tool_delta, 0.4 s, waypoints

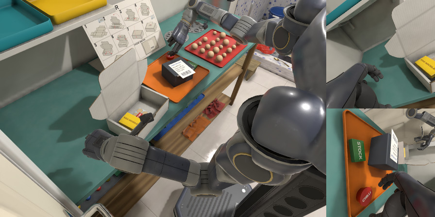R 56 654 978, -56 82 15, -10 12 -99, 67, tips 15 6 125, 23 87 125, 6 88 125, -10 40 66, -21 39 60. L -156 571 319, -4 98 20, 84 14 -52, 62, tips 15 -8 124, 24 -85 125, 7 -85 125, -10 -41 66, -21 -39 59. Base. Camera 1544, 1 76 65, 100 -2 0

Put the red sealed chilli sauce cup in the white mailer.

R524504534500500500499t500500500i500500500m499500500r500500501l500500500 L500500500500500500499t500500500i500500500m500500500r500500500l500500500 B500500500
